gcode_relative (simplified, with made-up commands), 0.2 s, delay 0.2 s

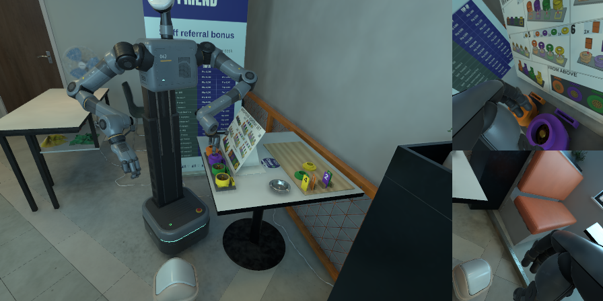R 374 -369 914, -1 -2 -100, 100 9 -1, 34, tips 17 22 123, 26 72 125, 6 72 124, -13 40 67. L 329 114 860, 0 0 -100, 69 -73 0, 58, tips 17 -9 123, 27 -84 125, 6 -84 124, -13 -40 67. Base. Camera 1244 -603 1484, -66 58 -48, 64 77 5

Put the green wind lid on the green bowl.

T1 G91 G1 X0.0 Y0.0 Z0.0 A0.0 B0.0 C0.0 S34.5
T2 G91 G1 X-0.4 Y-0.7 Z9.1 A-0.1 B0.4 C7.3 S58.7
